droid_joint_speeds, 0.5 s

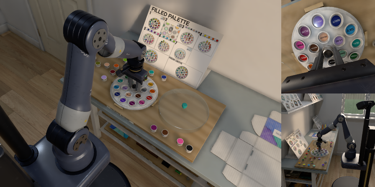R joints -2 29 97 0 53 2, 466 12 59, 0 1 -100, 1 100 1, 31. Torso joints 418. Base. Camera -134 -400 867, 55 34 -76, 58 -81 6

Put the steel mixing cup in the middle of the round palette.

[0.00, 0.01, 0.00, 0.00, -0.01, 0.00, 0.59, 0.000, 0.000, 0.000, 0.000]
